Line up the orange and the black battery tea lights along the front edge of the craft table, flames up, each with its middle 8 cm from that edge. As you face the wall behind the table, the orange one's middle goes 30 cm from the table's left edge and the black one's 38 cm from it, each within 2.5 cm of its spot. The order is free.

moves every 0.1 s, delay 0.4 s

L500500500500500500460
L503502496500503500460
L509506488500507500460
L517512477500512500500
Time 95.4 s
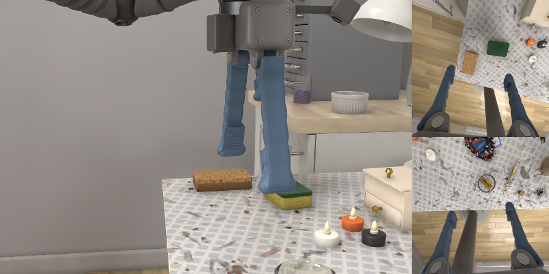C513 R512537365500600500526500403124e475484291 L521532479500600500526500403124e452484521

L525518465500515500460
L531523457500517500467
L535525452500518500500
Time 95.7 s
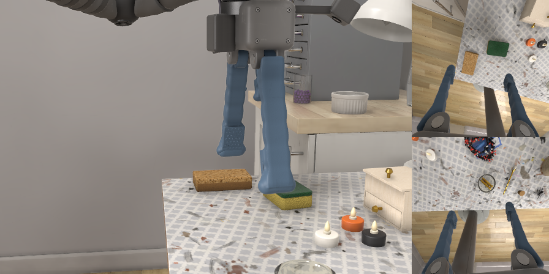C513 R512537365500600500526500403124e475484291 L522532478500600500525500403124e452484521

L537526450500519500500
L537526449500520499500e537532449
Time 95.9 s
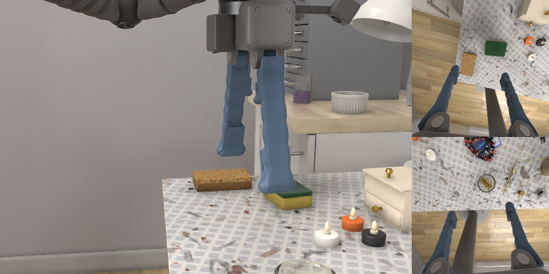C513 R512537365500600500526500403124e475484291 L524533476500600500520500402092e455486519

L537527449500521499500
L536527449500521499500
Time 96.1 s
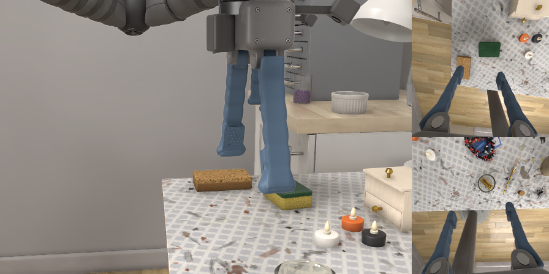C513 R512537365500600500526500403124e475484291 L528537469500600500511500401084e460490514

L536527449500521499500
L536527449500521499500
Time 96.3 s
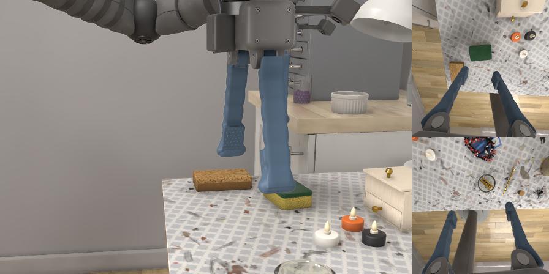C513 R512537365500600500526500403124e475484291 L534541461499600500500500400059e467495507

L537527450500521499500
L537529450500520499500
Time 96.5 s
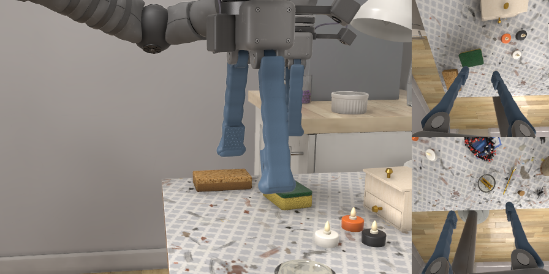C513 R512537365500600500526500403124e475484291 L540545453499600500489500401059e473500498

L535531452500520498500
L534533453500519498500
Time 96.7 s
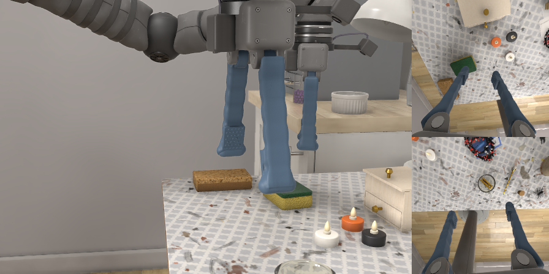C513 R512537365500600500526500403124e475484291 L546549445499600500477499403059e478503489

L529532460500518498500
L522530470500516498500
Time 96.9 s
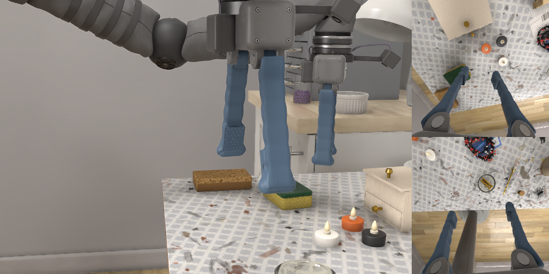C513 R512537365500600500526500403124e475484291 L552554437499600500466499406059e483506479

L515522482500512498500
L508513491
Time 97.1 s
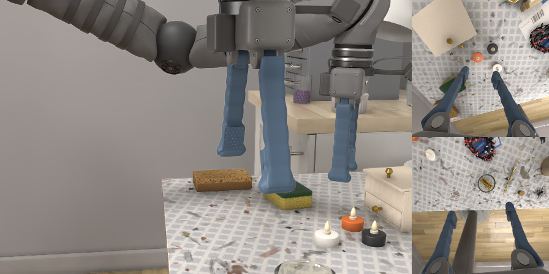C513 R512537365500600500526500403124e475484291 L557559429498600500456499410059e486508469

L504506497
L501502499500501499500
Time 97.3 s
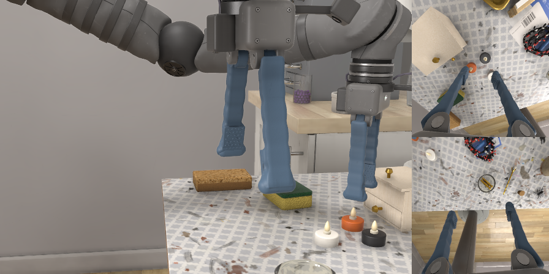C513 R512537365500600500526500403124e475484291 L562564422498600500447499415059e489508459

hold
hold
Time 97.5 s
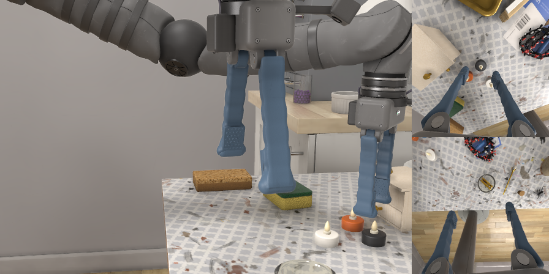C513 R512537365500600500526500403124e475484291 L565568418499600500440499420059e490507453

L500511501
L500520501
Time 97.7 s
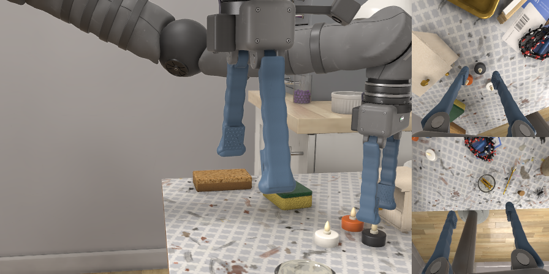C513 R512537365500600500526500403124e475484291 L566569417500600500438500421059e490507452

L499527501500501500500
L499526500
